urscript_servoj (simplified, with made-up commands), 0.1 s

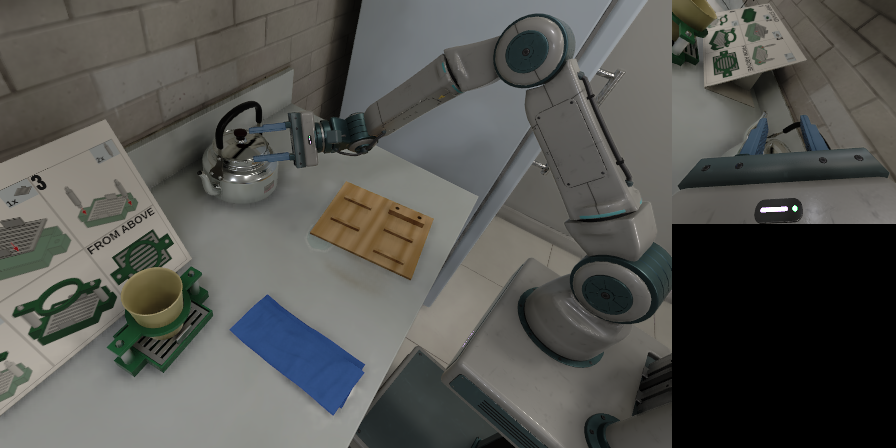R joints 10 48 16 97 109 57 -31, 716 200 180, 53 84 -11, 48 -19 86, 46. Torso joints 588. Camera 228 601 646, 37 -58 -73, -73 -67 16
servoj([0.1783, 0.8440, 0.2794, 1.7013, 1.9067, 0.9994, -0.5481])
rq_move(148)
set_torso([0.588])

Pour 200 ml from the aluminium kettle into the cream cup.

servoj([0.2179, 0.8738, 0.2664, 1.6787, 1.9689, 1.0624, -0.7188])
